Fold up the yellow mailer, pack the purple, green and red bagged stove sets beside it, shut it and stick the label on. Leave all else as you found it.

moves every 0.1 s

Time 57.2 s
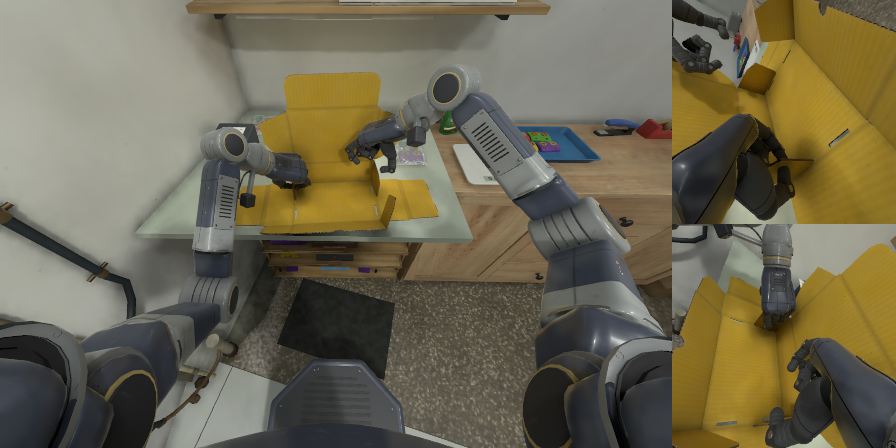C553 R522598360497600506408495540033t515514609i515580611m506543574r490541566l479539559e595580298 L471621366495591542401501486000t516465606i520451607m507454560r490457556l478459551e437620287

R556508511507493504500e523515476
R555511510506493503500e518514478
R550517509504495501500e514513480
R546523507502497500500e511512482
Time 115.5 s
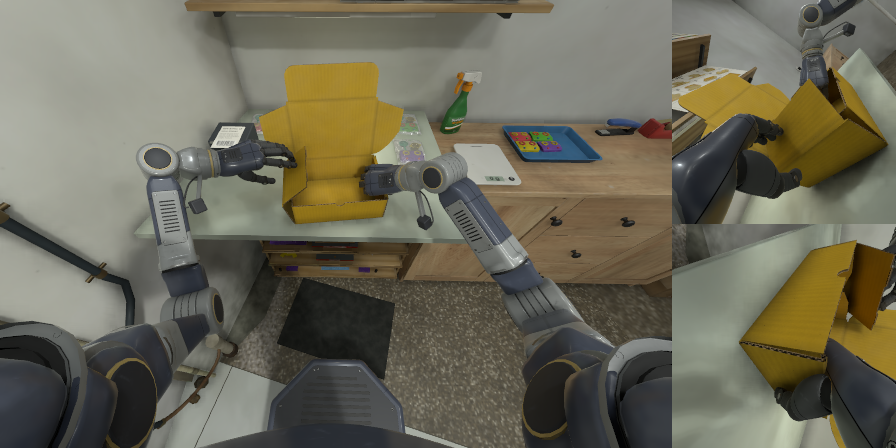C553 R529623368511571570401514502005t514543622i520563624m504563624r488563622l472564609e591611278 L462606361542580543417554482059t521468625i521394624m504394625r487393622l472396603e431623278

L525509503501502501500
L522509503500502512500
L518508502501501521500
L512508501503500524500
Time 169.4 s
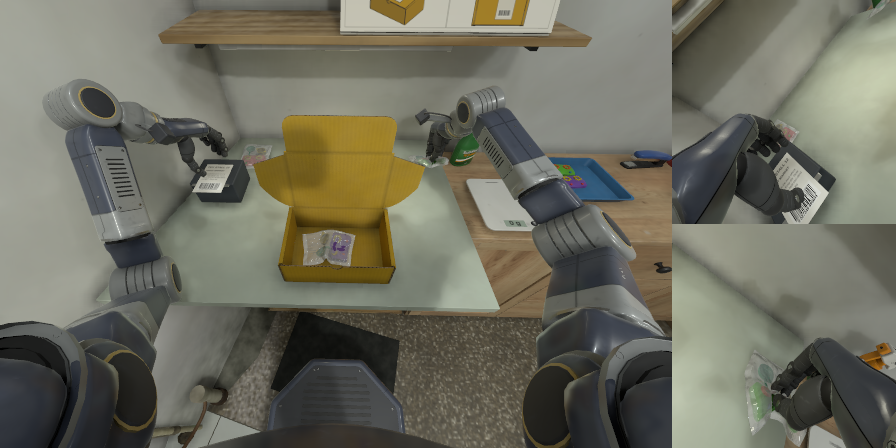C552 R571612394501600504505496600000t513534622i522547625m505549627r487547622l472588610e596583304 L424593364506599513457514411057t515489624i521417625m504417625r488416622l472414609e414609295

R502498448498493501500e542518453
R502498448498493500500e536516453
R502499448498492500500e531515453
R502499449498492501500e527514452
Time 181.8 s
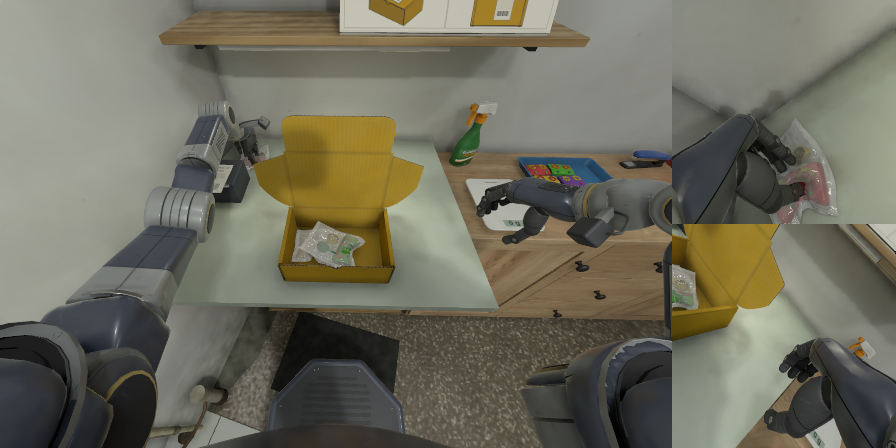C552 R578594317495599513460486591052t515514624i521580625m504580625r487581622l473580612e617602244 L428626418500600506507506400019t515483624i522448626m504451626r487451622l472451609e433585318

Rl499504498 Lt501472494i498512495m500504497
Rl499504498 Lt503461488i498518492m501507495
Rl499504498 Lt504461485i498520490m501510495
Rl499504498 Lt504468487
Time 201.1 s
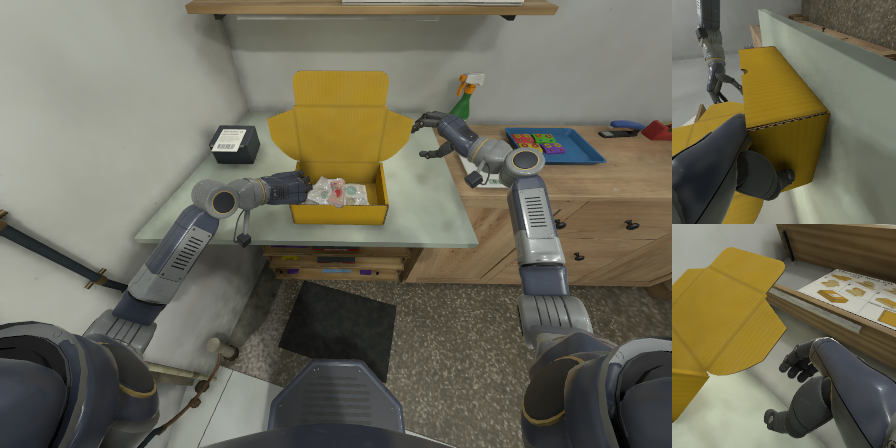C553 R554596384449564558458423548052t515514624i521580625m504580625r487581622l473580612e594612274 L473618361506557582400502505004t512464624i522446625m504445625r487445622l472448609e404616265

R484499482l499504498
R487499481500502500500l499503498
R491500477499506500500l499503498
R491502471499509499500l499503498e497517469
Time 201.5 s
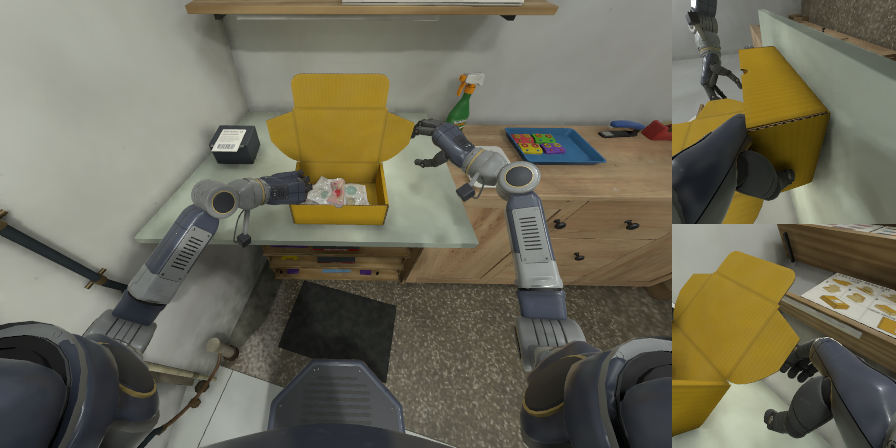C553 R550596374453564561461423551052t515514624i520580625m504580625r487581622l473579612e593618266 L473618361506557582400502505004t512464624i522446625m504445625r487445622l472448609e404616265

R486502469500513499500l499504498e492519466
R480502469500515499500l499504498e484521467
R473500472500514500500l499504498e473521475
R466499478500511500500l499504498
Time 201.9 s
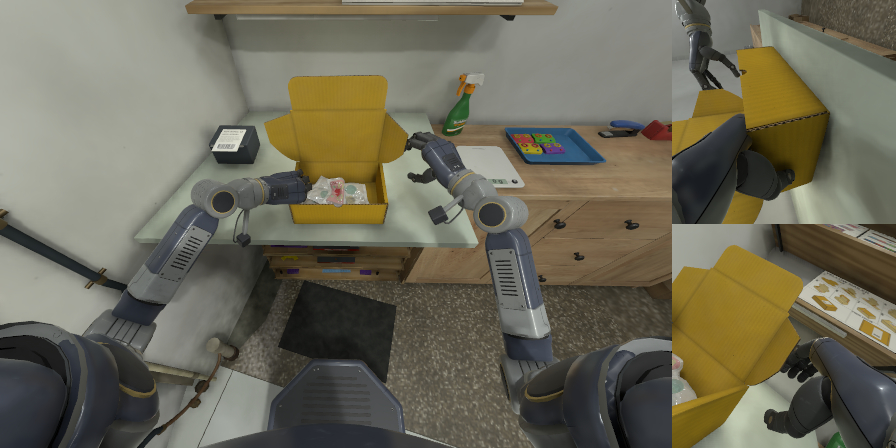C553 R543596362467563570474423558052t515514624i520580625m504580625r487581622l473580612e586627252 L473618362506557582400502505004t512464624i522446625m504445625r487446622l472448609e404616266

R461499487499508499500i502500501l499503498
R460499496499506499500l499503498
R461499506499506499500l499503498
R462499516500507499500i501501500l499504498
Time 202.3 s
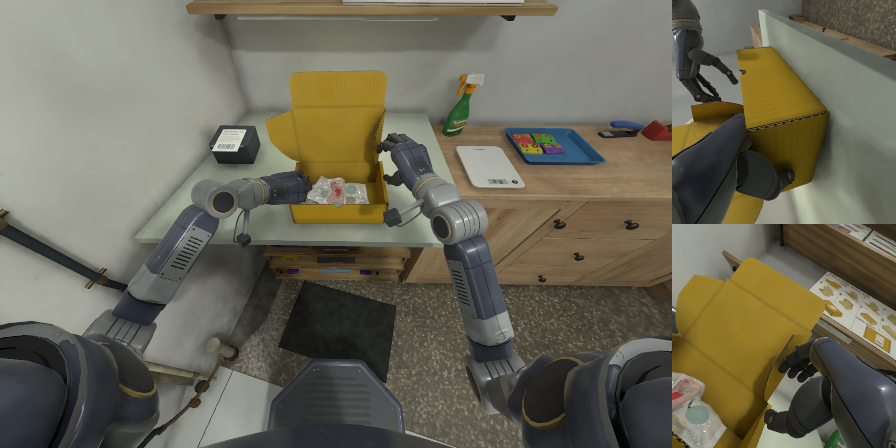C553 R527595361475564572479423561051t515514624i521579626m504580625r487581622l473579612e574632254 L473618362506557582400502505004t512464624i522446625m504445625r487446622l472448609e404616266

R467500523500508499500i501502500l499504498
R475502527500509500500l499504498
R489502515500506500500i501503500l499503498
R507501491500500500500i500503500l499503498
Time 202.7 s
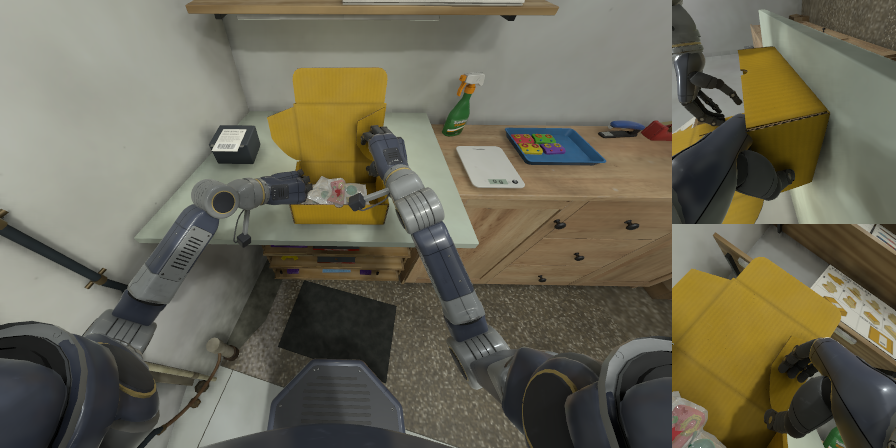C553 R520595368482564574485423563052t515514624i522579626m504580625r487581622l473580612e568630263 L473618361506557582400503505003t512464624i522446625m504445625r487445622l472448609e404616265

R521500475500496500500l499503498
R525500472500494500500l499504498
R527501474500494499500i500502499l499504498
R529502476500494499500i500501499l499504498e502505470
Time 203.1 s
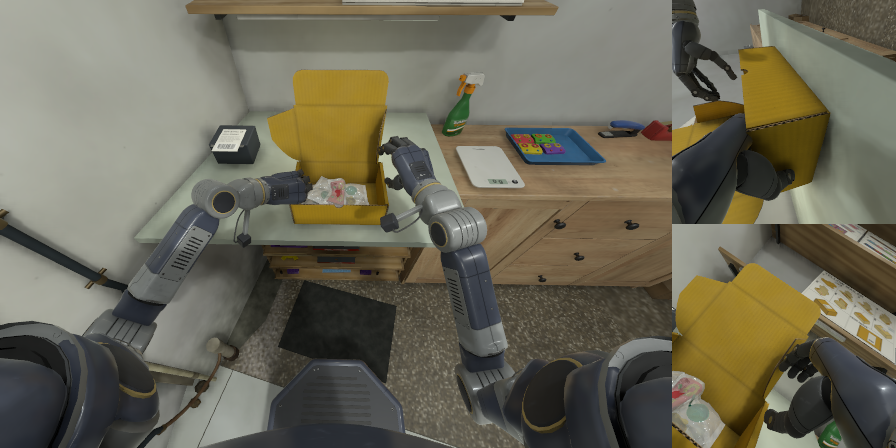C553 R531595356477564573480423561053t515514624i522582625m504580625r487581622l473580612e569633250 L473618362506557582400502505004t512464624i522446625m504445625r487445622l472448609e404616266

R523502482i499499500l499504498e501503478
R511501492499498500500l499503498e500501491
Rl499503498
Rl499503498
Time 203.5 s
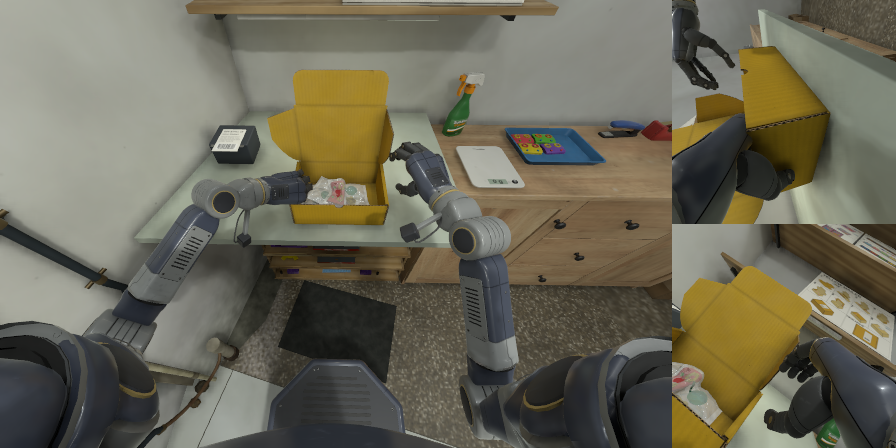C553 R535596353475564572479423561052t515514624i521581625m504580625r487581622l473579612e569634245 L473618362506557582400502505004t512464624i522446625m504445625r487445622l472448609e404616266

Rl499504498
Rl499504498
R500501501l499504498
R500502502l499503498
Rl499503498
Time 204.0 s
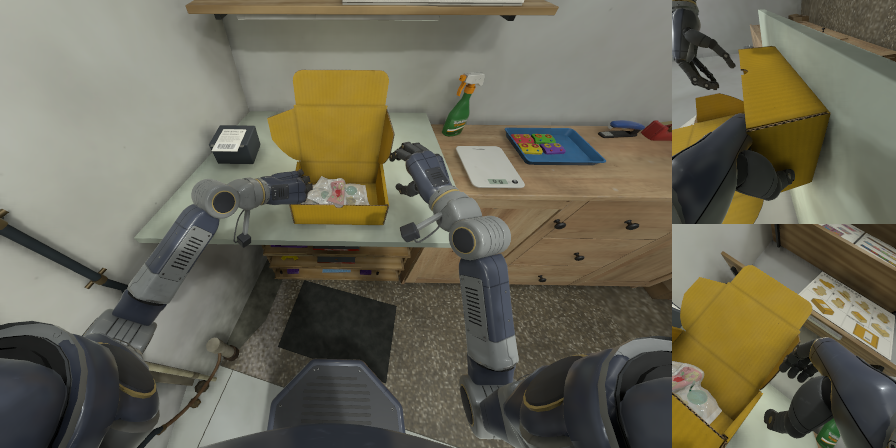C553 R536596353475564572479424561052t515514624i521581625m504580625r487581622l473580612e569634245 L473618362506557582400502505004t512464624i522446625m504445625r487445622l472448609e404616266

Rl499503498
Rl499504498
Rl499504498
R499499499499498498500l499504498
R494494487494489487500l499504498 L499507499
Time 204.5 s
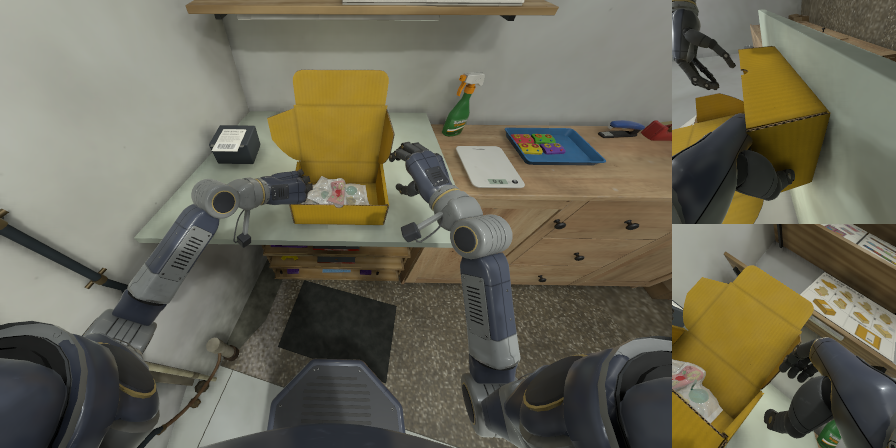C553 R535596352474567570474425561052t515514624i521580625m504580625r487581622l473580612e570634245 L473618361506557582400502505004t512464624i522446625m504445625r487445622l472448609e404616266

R489491476490481478500l499503498 L499501499
R492494481492485483500l499503498 L499500499500500500500
R497497491l499503498
Rl499504498
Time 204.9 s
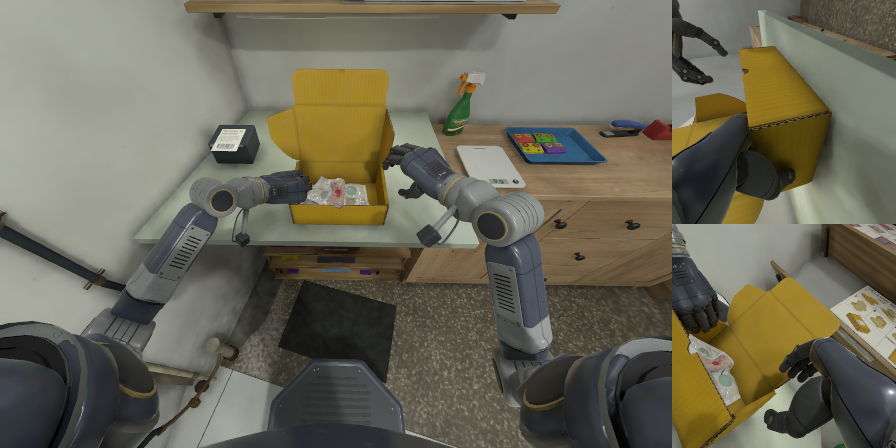C553 R533594345478577560450438561052t515514624i521580625m504580625r487581622l473579612e584627254 L473617361506558581400502506004t513464624i522445625m504445625r487445622l472448609e403616265

Rl499504498
Rl499504498
Rl499503498
R500500498l499503498
Rl499503498
Rl499504498
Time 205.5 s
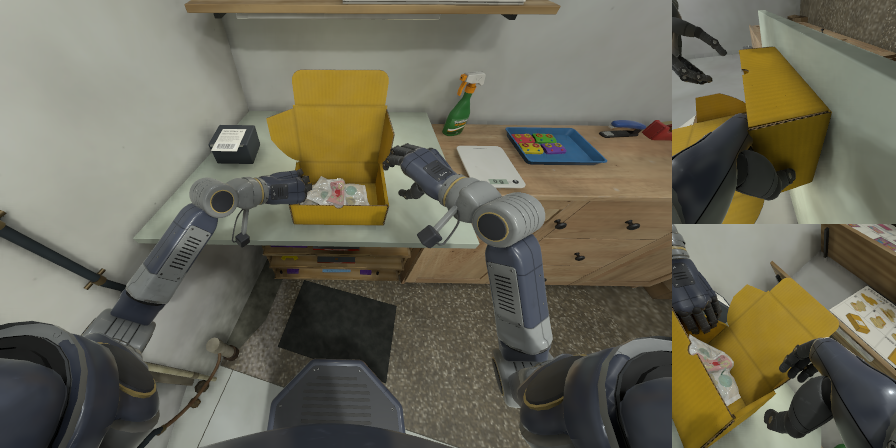C553 R533594345478577560450438561052t515514624i521580625m504580625r487581622l473579612e584627254 L473618360505558582400502506004t514464624i522445625m504445625r487445622l472448609e404616265

Rl499504498
Rl499504498
Rl499504498
R499501499502496494500t500508500i500492500m500492500r500491500l499503498 Lt502482494i499509497m500504498r501503499
R497502499507490484500t500503500i500498500m500499500r500494500l499497498 Lt500501500i500501500m500501500r500501500
R496503499510486477500t500514498i500493499m500497499r500494500l499496498 Lt500502500i500499500m500499500r500499500l500498500
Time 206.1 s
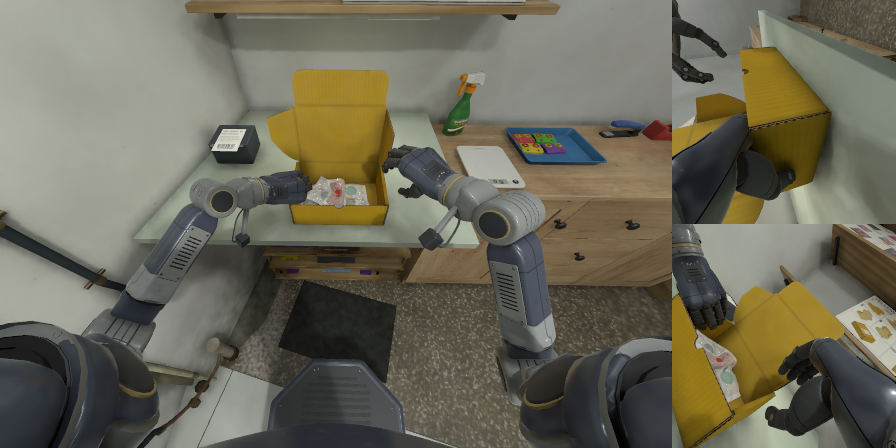C553 R533594345482576562440442554043t515518624i521576626m504576625r487575622l473579612e587626255 L473618360506558582400502506005t513465624i522445626m504444625r487445623l472448609e404616265

R496504499511485475500t500504500i500495500m500495500r500495500l500504498e524483509 Lt500502500i500497500m500497500r500497500l500497500
R496504499511484475500t500503500m500496500r500495500l500499499e524481510 Lt500502500i500496500m500496500r500496500l500495500
R497504499511484475500t500501501i500496501m500496501l500497499 Lt501507500i500491500m500492500r500489499l499490500
R497504499511485475500t500503500i500498500m500499500l500492499 L500493497t501514500i500485500m500485500r500486499l500481500
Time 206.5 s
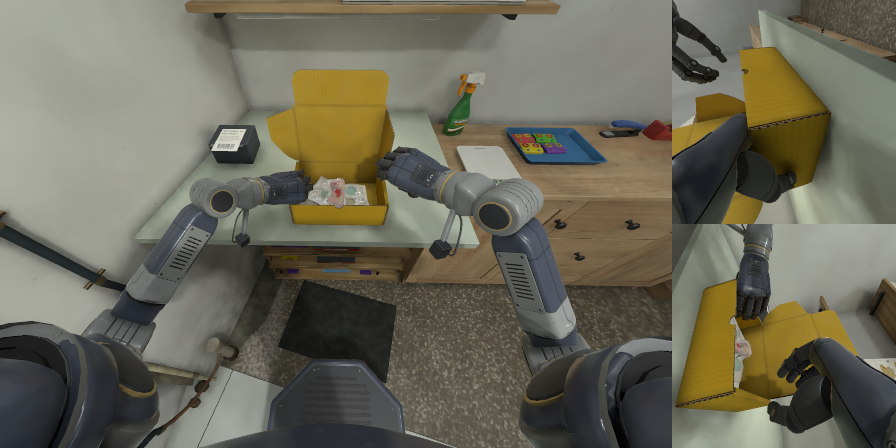C553 R531596345494570572411464528033t515524624i521571626m504572625r487570622l473576609e596618259 L473618360506558581400502505015t513469624i522440626m504439625r487439623l472442609e404616265

R496504499511485475500t501517496i500490498m500495499 L499481494t501518500i499482500m500480500r501484499l500476500
R496505500509486477500t500504499i500496499m500498499l500497500 L496468486498498498500t501513500i499485500
R498508502508488481500t501510497i500493498m500496499 L491458474493494495500r500491500l501490499e486485504
R499513506506492487500t499491502i500505501m500500501 L480456474486489488500
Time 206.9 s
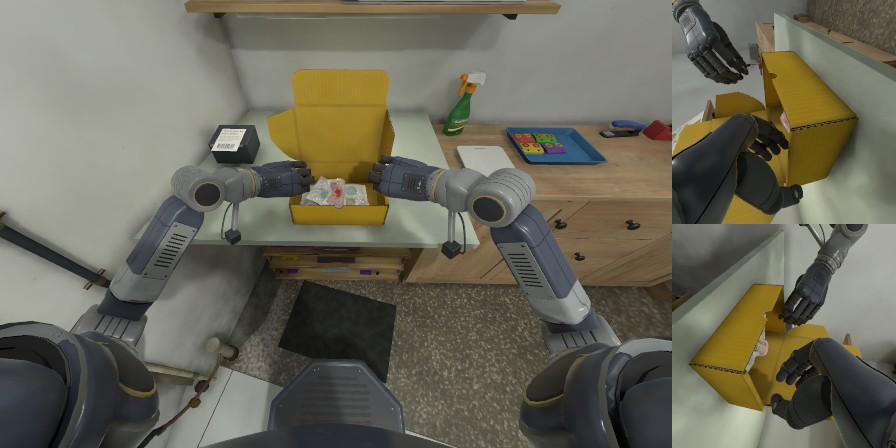C553 R530598346501559581400494505018t516533622i521564624m504568624r487570622l472571609e602611263 L471605354504561579400506501051t515486624i521420626m504420625r488423622l472418609e400612266

R499517509 L467462484478484479500l500499500
R500520512500499499500 L457474502476482469500
R500520513 L451488520480483462500
R500518512 L448496531484484458500
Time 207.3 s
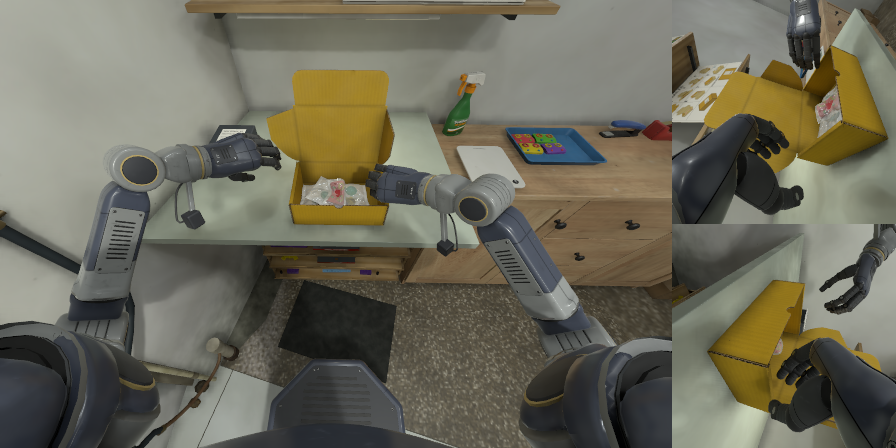C553 R530606351501557582400499502029t515525624i521569625m504569625r487570622l472571609e601613262 L454594354519579559414542471052t515487624i521420626m504419625r487420622l472417609e398612263

R500516510 L447499533486485457500e511513493
R500514509 L463501537490488465500
R500513509 L489504545496492478500
R501513509 L513507551501496489500
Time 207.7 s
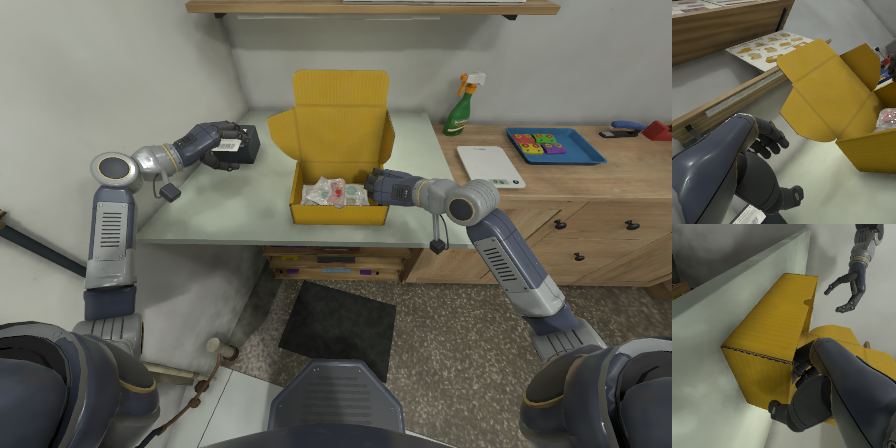C553 R530613356501557582400499502029t515525624i521569625m504569625r487570622l472571609e599615262 L441595370549570553451572450052t515487624i521420626m504420625r487420622l472417609e403615265

R502513509 L525508555504499494500
R501510507 L523506543504499497500e513490531
R500504503 L513502520
hold
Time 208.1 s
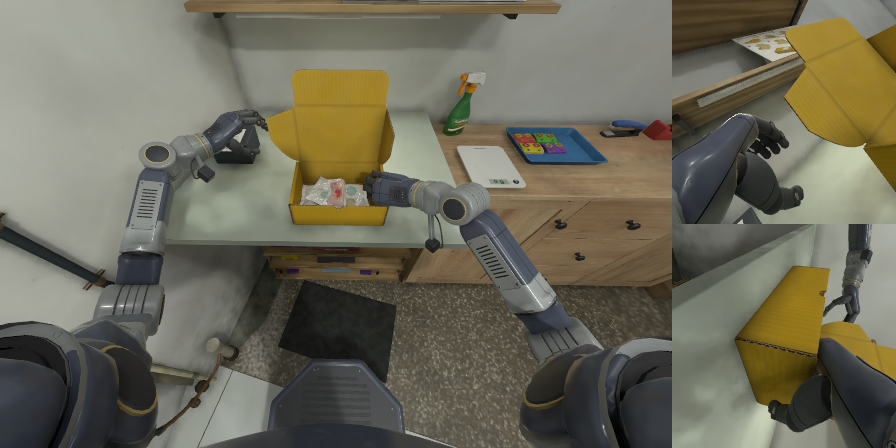C553 R530617359501558582400499502029t515525624i521569625m504569625r487570622l472571609e598616261 L448597387552564556457576452052t515487624i521419626m504419625r487420622l472417609e408612276

hold
hold
hold
hold
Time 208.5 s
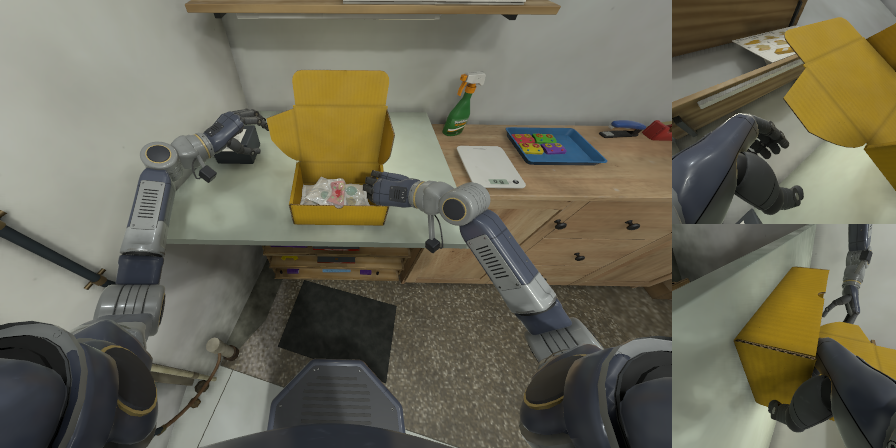C553 R530617359501557582400499502029t515525624i521569625m504569625r487570622l472571609e598616262 L448597388552564556457577452052t515487624i521420626m504420625r487420622l472417609e408612277

L501499497
R501499499 L501498496
hold
L501499498
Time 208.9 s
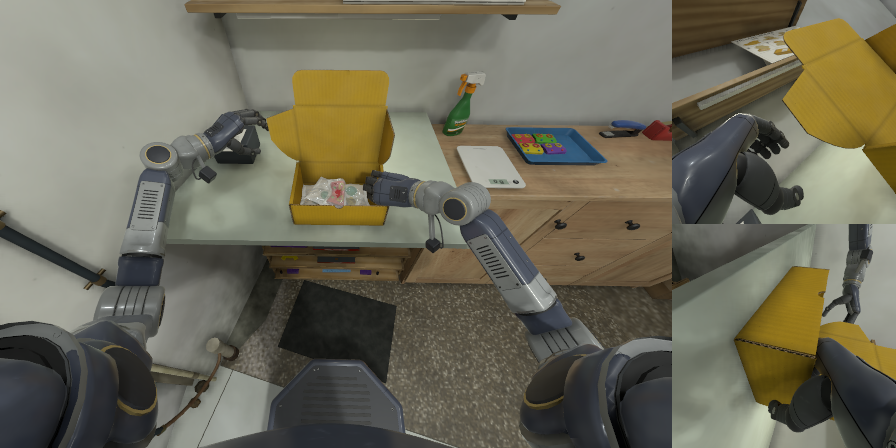C553 R531617359501557582400499502029t515525624i521569625m504569625r487570622l472571609e598616262 L448597387552564557457577452052t515487624i521419626m504419625r487420622l472417609e408612276

hold
hold
Rt500505500i500495500m500495500r500495500l500495500
hold
Rt500505500i500495500m500495500r500494500l500495500
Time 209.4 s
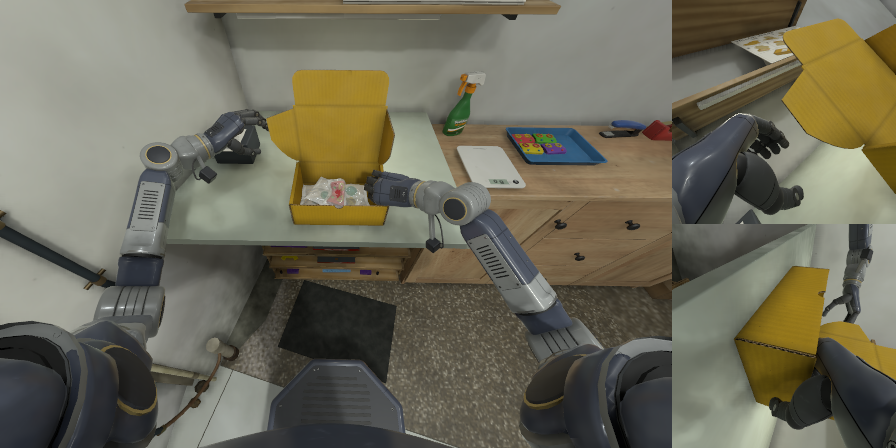C553 R531617359501557582400499502020t515529624i521564625m504564625r487565622l472567609e598616262 L448597387552564557457577452052t515487624i521420626m504419625r487420622l472417609e408613276

Rt500504500i500495500m500495500r500494500l500495500
Rt500503500i500495500m500495500r500494500l500495500
Rt500504500i500494500m500494500r500494500l500495500
Rt500504500i500494500m500494500r500494500l500495500
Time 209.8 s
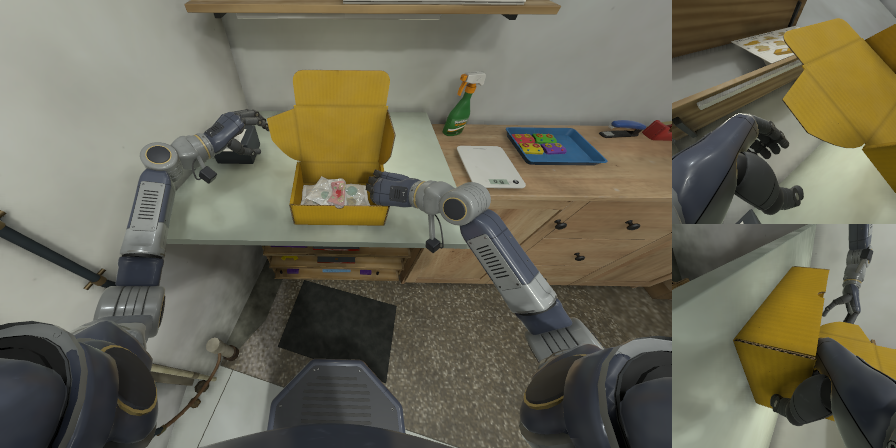C553 R531617359501557582400499502010t515534624i521558626m504558626r487558622l472560609e598616262 L448597387552564557457577452052t515487624i521420626m504420625r487420622l472417609e408612276

Rt500504500i500494500m500494500r500494500l500495500
Rt500499500i500495500m500499500r500499499l500495500 L500499499
Rt501511497i500495498m500497498r501497499l500495500
Rt503524491i500489495m501495497r501496498
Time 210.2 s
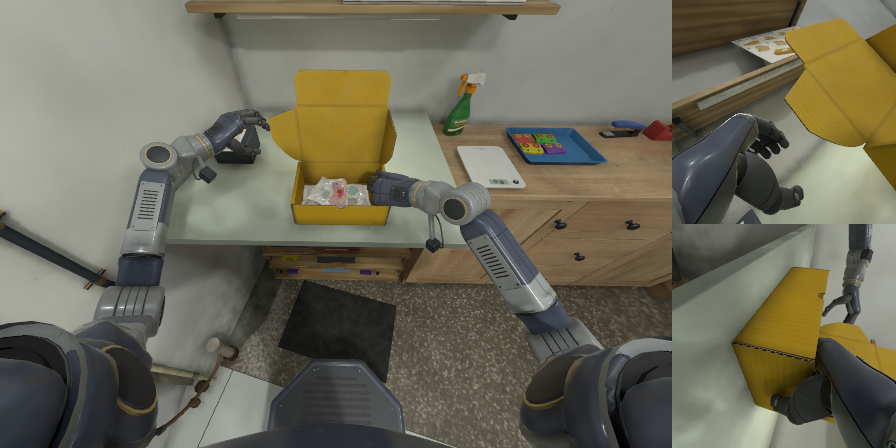C553 R531617359501557582400499502006t515534625i521554626m504555625r487555622l472554609e598616262 L448597387552564557457577452052t515487624i521420626m504419625r487420622l472417609e408612276

Rt505535483i499484491m501491495
Rr501495498
Rt504534483i498482492m500490495l501498500
R500501499t504532484
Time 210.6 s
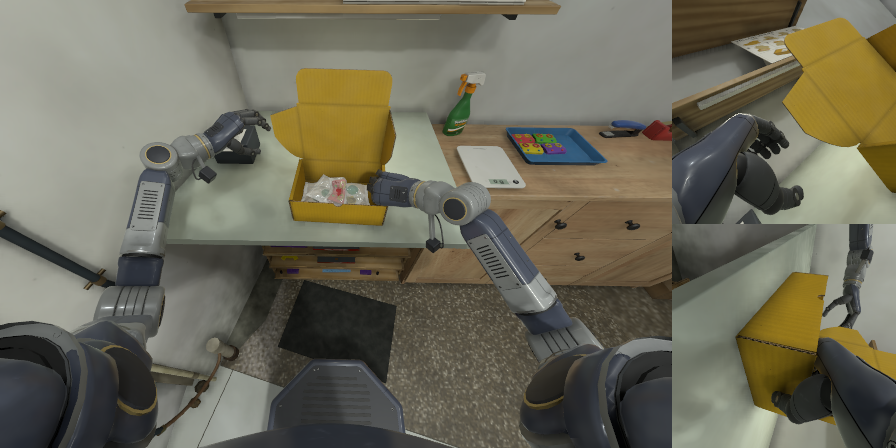C553 R531617359501557582400499502004t516537624i522555625m504555625r488556622l472552609e598616262 L448597387552564557457577452052t515487624i521420626m504419625r487420622l472417609e408612276

R500505499
R500509499i497481491
R500513499e499502496
R500516500e499503496
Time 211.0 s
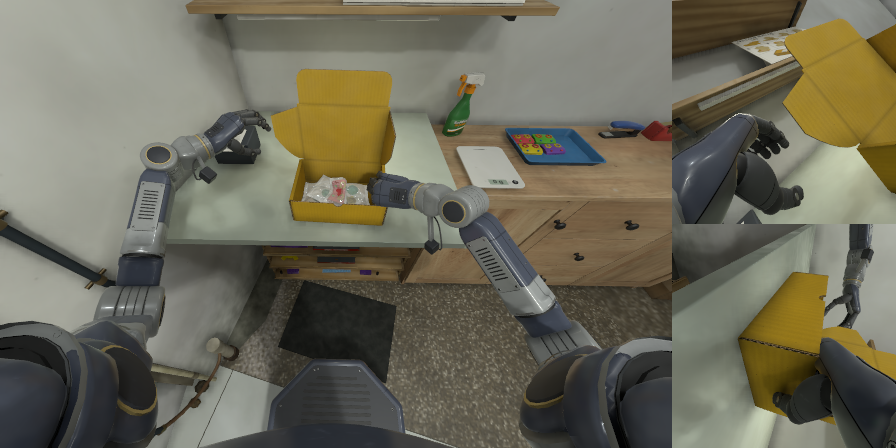C553 R531618360501557582400498502004t513537624i519555625m503555625r488556622l473551609e598616262 L448597387552564557457577453052t515487624i521420626m504419625r487420622l472417609e408613277

Re498504497
hold
hold
hold
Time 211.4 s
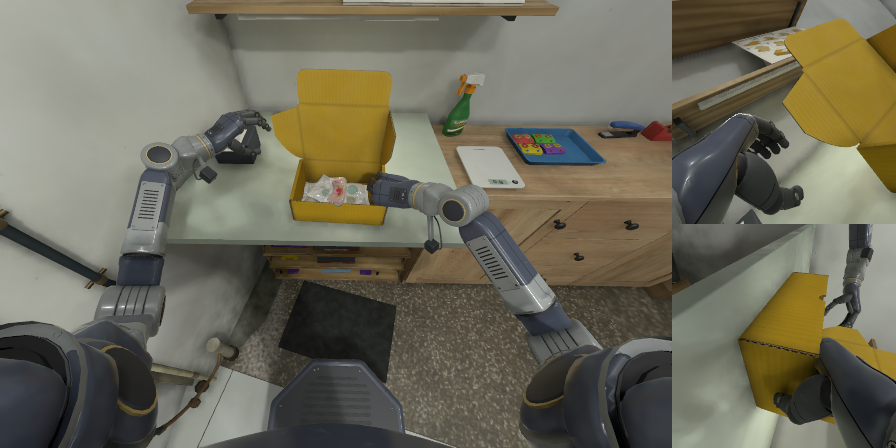C553 R531618360501557582400498502004t512537623i518555625m503555625r488556622l472551609e598616262 L448597388552564557457577452052t515487624i521420626m504420625r487420622l472417609e408613277

L511499497500503500500
L520498493500505500500
R501514500 L519498489
L512499484500499500500
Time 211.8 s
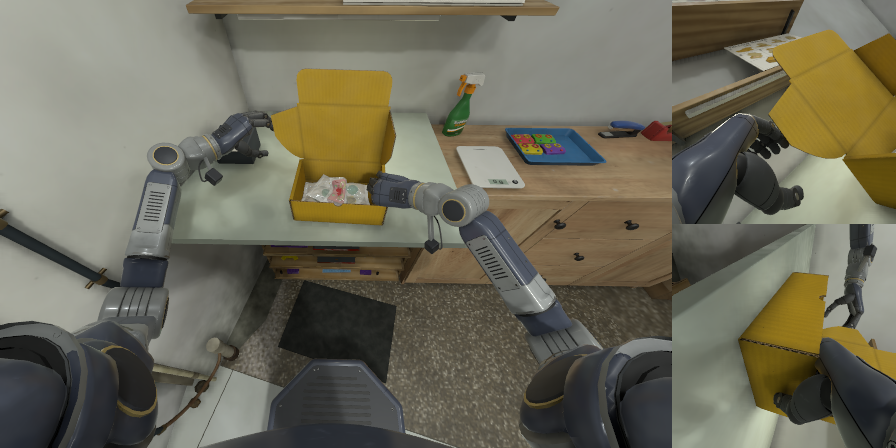C553 R531618360501558582400498502004t512537623i518555625m503555625r488556622l472551609e598616262 L455596384554564555455577454052t515487624i521420626m504419625r487420622l472417609e409614277

L507500476500494500500
L507501469500490501500
L513503465499485501500e509524461
L521502465500483500500
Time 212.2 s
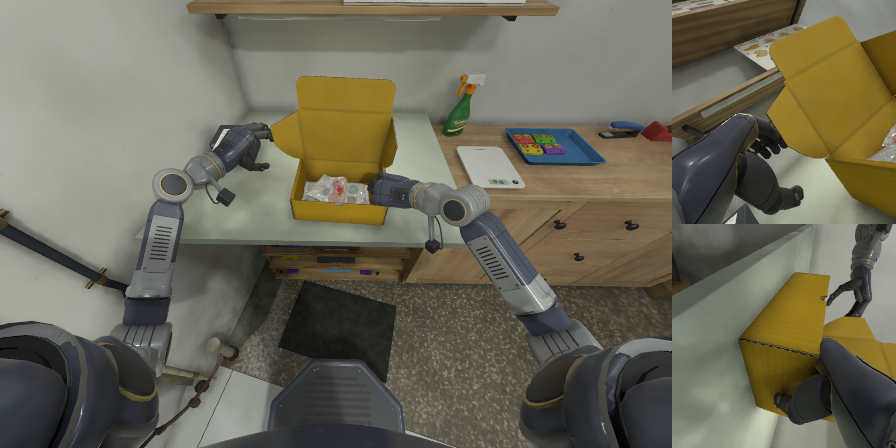C553 R531618360501558582400498502004t512537623i518555625m503555625r488555622l472551609e599616262 L458597371543564563464576446052t515487624i520419626m504420625r487420622l472417609e412622263

L529499470500486500500i501501499
L535498478500491501500
L538498488500493501500i501500500
L540498497500494501500
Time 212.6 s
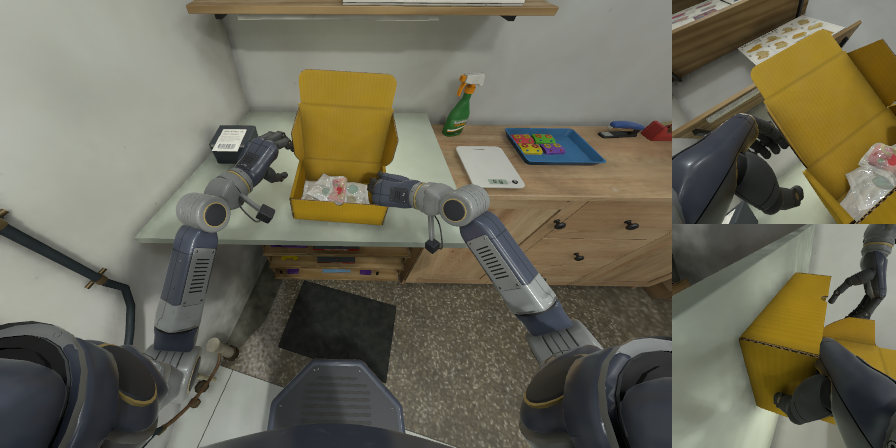C553 R531618360500558582400497502004t512537623i518555625m503555625r488555622l472551609e598616262 L471596363533564569473577442052t515487624i520421625m504419625r487420622l472417609e424630256

L539498507500493501500i501499500
L537499516500492500500
L531500521500492500500i502498500
L523501522500492500500
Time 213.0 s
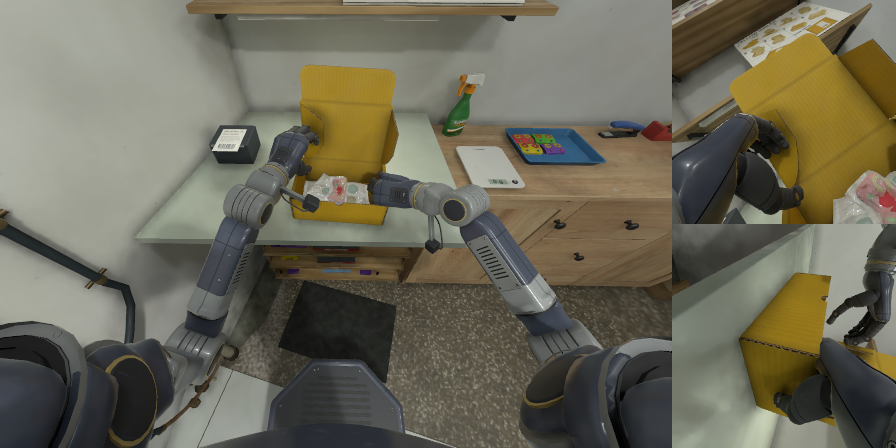C553 R531618360500558582400497502004t512537623i518555625m503555625r488555622l472551609e598616262 L485595370525564573479577439051t515487624i522421625m504419625r487420622l472417609e432630264

L504501505500497500500i501497501
L485500484500503500500
L473500475500505500500
L471501475500505501500
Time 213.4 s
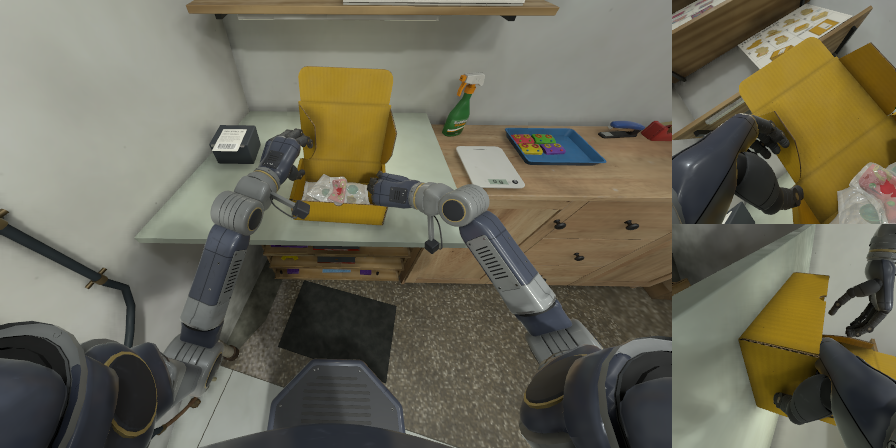C553 R531618360501558582400498503004t512537623i518555625m503555625r488555622l472551609e598616262 L478595364527564572478577440052t515487624i522419626m504420625r487420622l472417609e432632259

L470502477500506501500i499499500e492504472
L470502480500506500500i499500500e494503475
L480501488i499501500e498502485
hold
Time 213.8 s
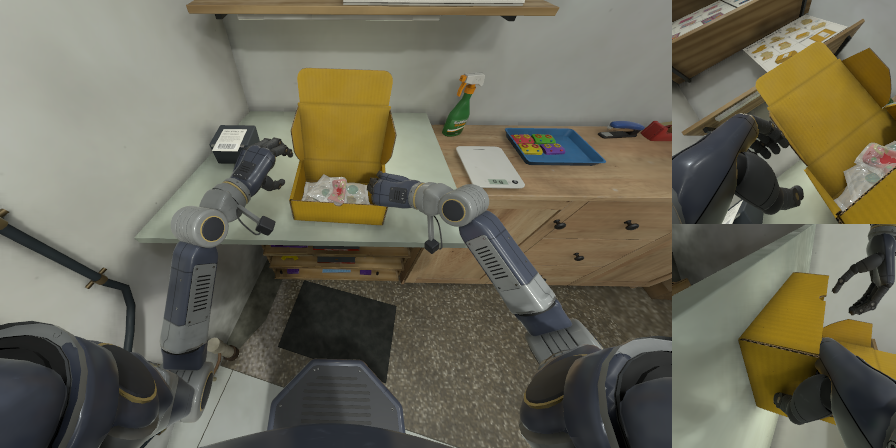C553 R531618360501558582400498503004t512537623i518555625m503555625r488556622l472551609e598616263 L468596356531564570474577442052t515487624i521419626m504419625r487420622l472417609e431634249

L500501500
hold
hold
hold
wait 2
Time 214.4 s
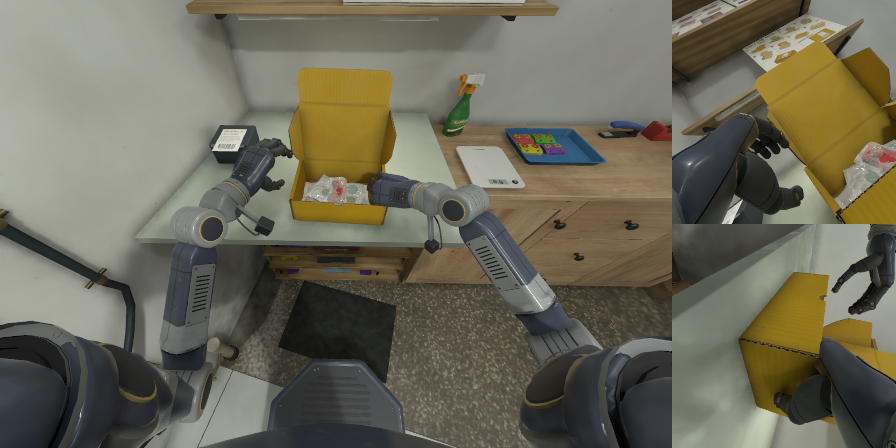C553 R531618360501558582400498503004t512537623i518555625m503555625r488556622l472551609e598616262 L468596356531564570474577441052t515487624i521420626m504419625r487420622l472417609e430634249

L500500501
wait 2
L501501501
hold
L509492500502499500500t500508500i500493500m500493500r500492500l500492499
L527473498505498498500t500516500i500484500m500484500r500484500l500488498
